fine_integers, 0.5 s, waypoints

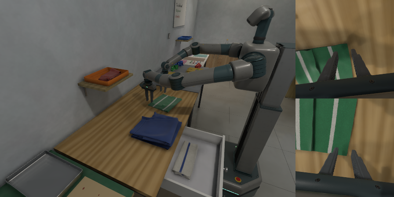R 725 -89 803, 2 10 -99, 98 -18 0, 38. L 767 146 801, -1 -11 -99, 98 -18 1, 39. Base. Camera 252 1247 1479, 38 -79 -48, -90 -43 -1
72522,-8937,80299,-23630,-19680,-1233,3850,76709,14610,80136,23546,19590,-1161,3864,0,0,0

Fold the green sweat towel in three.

72282,-8933,76648,-23383,-19450,-849,3850,76714,14677,76596,23748,19810,-1846,3864,9,-1,0
